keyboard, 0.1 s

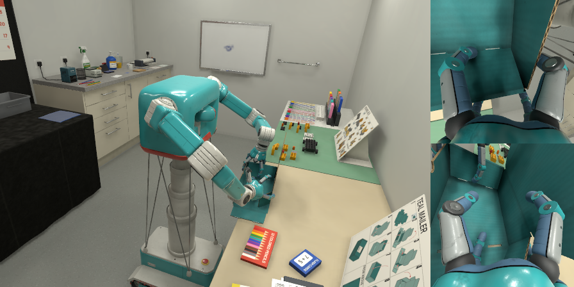R 251 670 1029, 59 30 75, 70 28 -66, 100, tips 0 -57 123, 56 0 123, 0 57 123, -54 0 123. L 235 692 1242, -18 97 15, -89 -9 -45, 100, tips 0 56 122, 59 0 123, 0 -57 123, -56 0 123. Base. Camera 1511, 2 41 91, 100 -5 0

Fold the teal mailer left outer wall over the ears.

R> x15 L> d1 f1 w3 x1 index -1 0 0
